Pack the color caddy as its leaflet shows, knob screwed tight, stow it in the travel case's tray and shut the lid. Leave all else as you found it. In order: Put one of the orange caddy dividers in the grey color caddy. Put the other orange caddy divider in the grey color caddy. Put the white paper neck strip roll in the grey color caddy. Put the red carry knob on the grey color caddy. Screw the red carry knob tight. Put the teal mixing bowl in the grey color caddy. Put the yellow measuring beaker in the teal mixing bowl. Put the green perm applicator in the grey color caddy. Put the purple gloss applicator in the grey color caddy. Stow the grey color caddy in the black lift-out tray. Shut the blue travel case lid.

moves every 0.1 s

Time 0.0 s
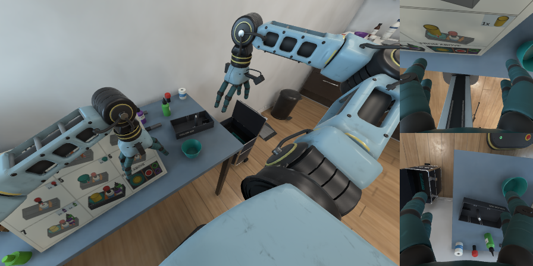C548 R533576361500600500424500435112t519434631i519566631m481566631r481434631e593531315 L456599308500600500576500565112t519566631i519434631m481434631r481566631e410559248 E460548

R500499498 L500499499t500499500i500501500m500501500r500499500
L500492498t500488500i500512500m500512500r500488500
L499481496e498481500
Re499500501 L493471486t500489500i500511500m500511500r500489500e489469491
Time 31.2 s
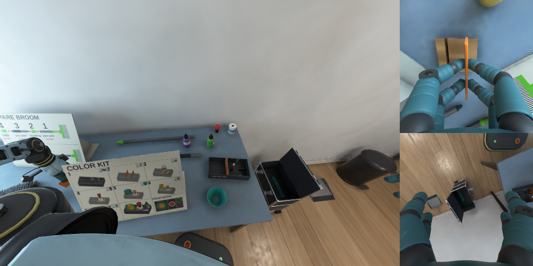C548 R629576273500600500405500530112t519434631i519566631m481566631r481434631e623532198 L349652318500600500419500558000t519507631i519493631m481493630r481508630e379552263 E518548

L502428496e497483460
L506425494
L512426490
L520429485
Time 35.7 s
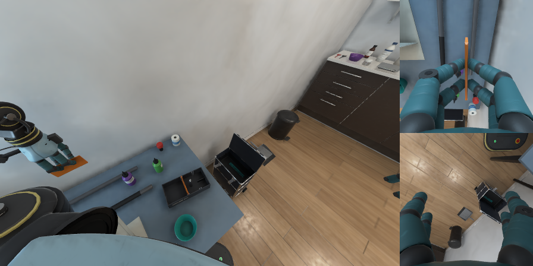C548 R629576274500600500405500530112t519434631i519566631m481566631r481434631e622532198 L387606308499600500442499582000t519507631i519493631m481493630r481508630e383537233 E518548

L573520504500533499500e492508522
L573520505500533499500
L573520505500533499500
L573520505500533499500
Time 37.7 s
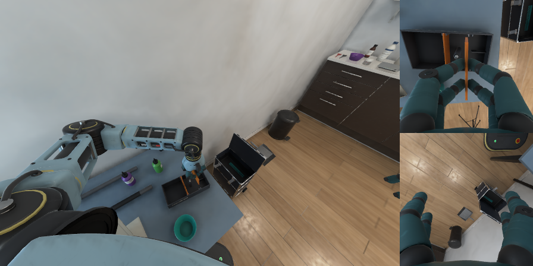C548 R629576273500600500405500530112t519434631i519566631m481566631r481434631e621532198 L496639317499600500589501546000t519507631i519493631m481493630r481508630e420576312 E518548

L503511500
L499505500501501499500
hold
hold
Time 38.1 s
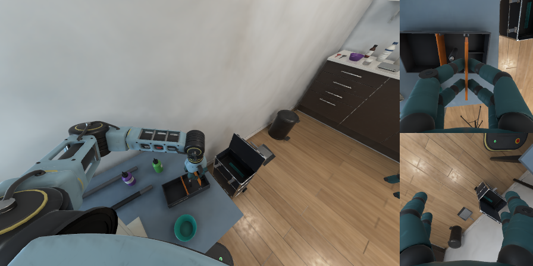C548 R629576273500600500405500530112t519434631i519566631m481566631r481434631e622532198 L497642317500600500590500544000t519507631i519493631m481493630r481508630e422577312 E518548

hold
L499499499
hold
L498505499
L498516499
L498525499
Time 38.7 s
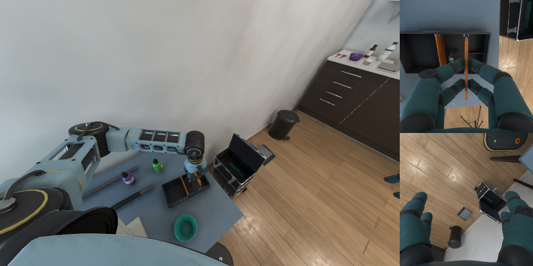C548 R629576273500600500405500530112t519434631i519566631m481566631r481434631e622532198 L497643317500600500590500544000t519507631i519493631m481493630r481508630e421578311 E518548

L499527499
L499524498501500500500
L499519499
L498518499
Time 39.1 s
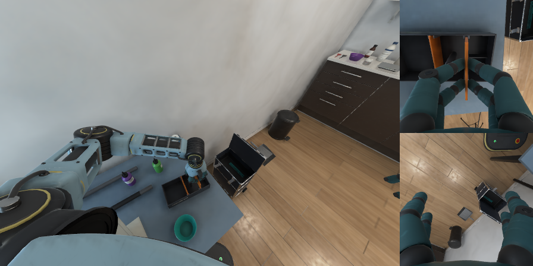C548 R629576273500600500405500530112t519434631i519566631m481566631r481434631e622532198 L497652317500600501590500544000t519507631i519493631m481493630r481508630e422581310 E518548

L498522499
L499527498500500500500
L499528499
L499522499
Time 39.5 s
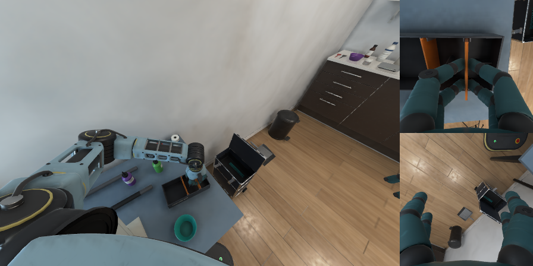C548 R629576273500600500405500530112t519434631i519566631m481566631r481434631e622532198 L497658317499600501590500544000t519507631i519493631m481493630r481508630e424584310 E518548

L499514499
L499506499
hold
hold
Lt500492497i500513494m500511495r500489495
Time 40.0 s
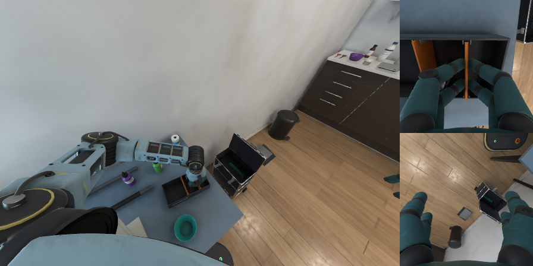C548 R629576273500600500405500530112t519434631i519566631m481566631r481434631e622532198 L497663317499600501590500544000t519507631i519493631m481493630r481508630e424585309 E518548

Lt500497499i500504498m500504499r500496499
Lt500501500i500499500m500499500r500501500
Lt500503500i500497500m500497500r500503500
Lt500505500i500495500m500495500r500505500
